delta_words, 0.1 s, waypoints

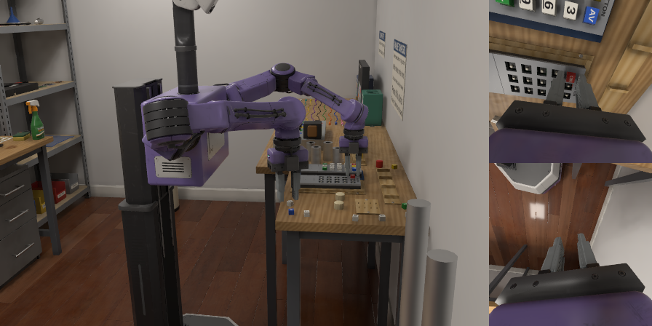R 97 447 1200, 0 100 0, 98 0 19, 28. L 361 537 1651, 0 100 0, 98 0 -18, 25. Base. Camera 589, -1 29 96, 100 3 0

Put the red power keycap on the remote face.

R up 1 near 1 tipaway 0 open 1 L right 0 close 5 B500500501
